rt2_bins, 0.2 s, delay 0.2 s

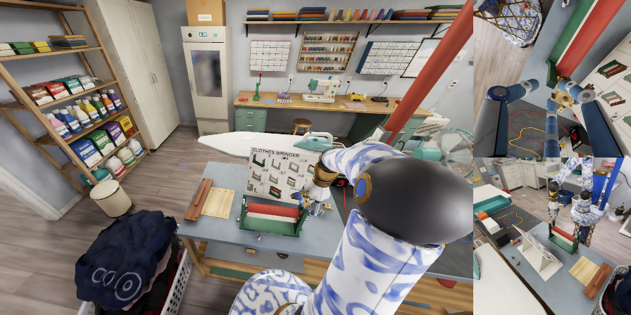R 442 -79 1057, 1 0 -100, 100 -1 1, 35, tips 0 -33 147, 19 10 152, -20 10 152. Base. Camera 25 163 1625, 77 11 -63, 14 -99 0

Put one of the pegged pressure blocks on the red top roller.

0 128 128 121 131 128 127 219 128 128 128 128 128 128 128 128 128 128 128 128
